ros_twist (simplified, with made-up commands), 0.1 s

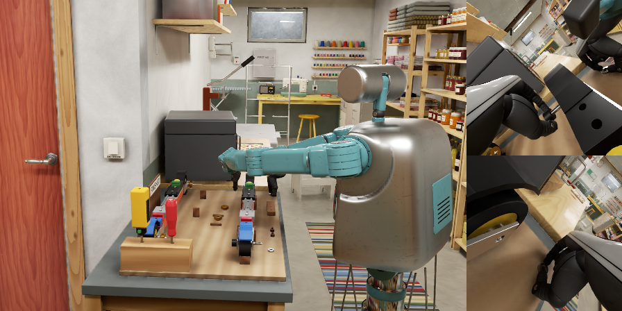R 592 -203 890, 1 0 -100, 71 -70 1, 6, tips 17 33 105, 18 63 107, 6 45 64. L 685 -68 948, 20 -27 -94, -54 77 -34, 9, tips 15 -31 124, 15 -66 125, 7 -44 75. Base. Camera -526 1469 1495, 61 -76 -21, -78 -63 1

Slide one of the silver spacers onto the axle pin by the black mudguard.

right_twist: {linear: {x: 0.000, y: 0.000, z: 0.000}, angular: {x: 0.00, y: 0.00, z: 0.00}}
right_gripper: {position: 0.003}
right_thumb: {thumb_x: 0.000, thumb_y: 0.000, thumb_z: 0.000}
right_index: {index_x: 0.000, index_y: 0.000, index_z: 0.000}
right_middle: {middle_x: 0.000, middle_y: 0.000, middle_z: 0.000}
left_twist: {linear: {x: 0.000, y: 0.000, z: 0.000}, angular: {x: 0.00, y: 0.00, z: 0.00}}
left_gripper: {position: 0.005}
left_thumb: {thumb_x: 0.000, thumb_y: 0.000, thumb_z: 0.000}
left_index: {index_x: 0.000, index_y: 0.000, index_z: 0.000}
left_middle: {middle_x: 0.000, middle_y: 0.000, middle_z: 0.000}
cmd_vel: {linear: {x: 0.000, y: 0.000}, angular: {z: 0.00}}
